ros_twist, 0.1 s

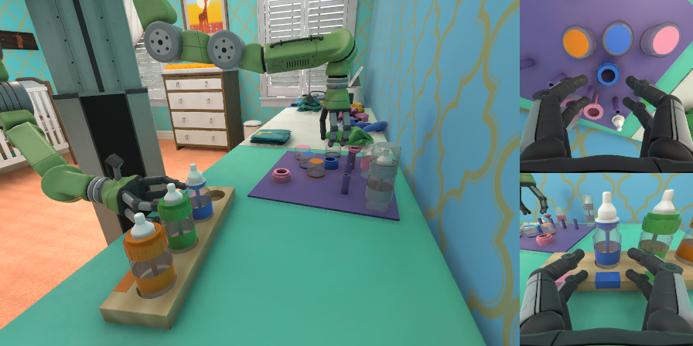R 424 154 59, 51 85 -14, 86 -51 0, 61, tips 19 -39 147, 18 38 147, -18 39 146, -18 -38 147. L 325 644 101, 0 0 -100, -95 32 0, 53, tips 19 35 146, 18 -34 146, -18 -35 146, -18 35 147. Base. Camera 925 160 322, -85 33 -40, 38 92 -5

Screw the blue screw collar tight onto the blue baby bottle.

right_twist: {linear: {x: 0.000, y: 0.000, z: 0.000}, angular: {x: 0.00, y: 0.00, z: 0.00}}
right_gripper: {position: 0.062}
right_thumb: {thumb_x: 0.000, thumb_y: 0.000, thumb_z: 0.000}
right_index: {index_x: 0.000, index_y: 0.000, index_z: 0.000}
right_middle: {middle_x: 0.000, middle_y: 0.000, middle_z: 0.000}
right_ring: {ring_x: 0.000, ring_y: 0.000, ring_z: 0.000}
left_twist: {linear: {x: -0.016, y: -0.008, z: -0.091}, angular: {x: 0.06, y: 0.06, z: 0.09}}
left_gripper: {position: 0.054}
left_thumb: {thumb_x: 0.000, thumb_y: 0.000, thumb_z: 0.000}
left_index: {index_x: 0.000, index_y: 0.000, index_z: 0.000}
left_middle: {middle_x: 0.000, middle_y: 0.000, middle_z: 0.000}
left_ring: {ring_x: 0.000, ring_y: 0.000, ring_z: 0.000}
cmd_vel: {linear: {x: 0.000, y: 0.000}, angular: {z: 0.00}}
